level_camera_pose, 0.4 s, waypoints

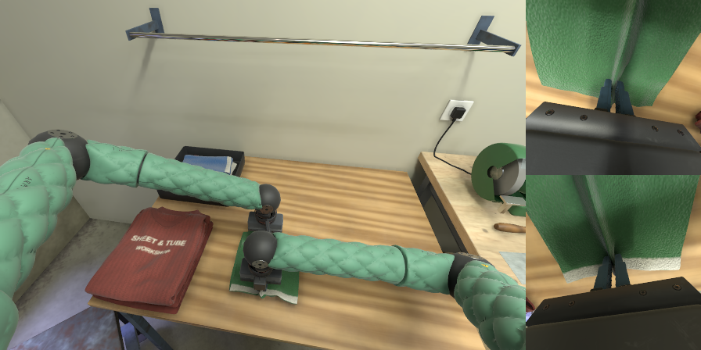R -4 732 320, 0 100 0, 99 0 -11, 8. L 9 731 485, 0 100 0, -99 0 10, 9. Base. Head 0 41. Camera 1532, 0 66 75, 100 0 0
R499683330500600500599500489008 L502683371500600500401500510009 B500500500 E500500

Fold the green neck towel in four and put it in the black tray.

R499678330500600499600500492006 L502678371500600501400500508005 E501500
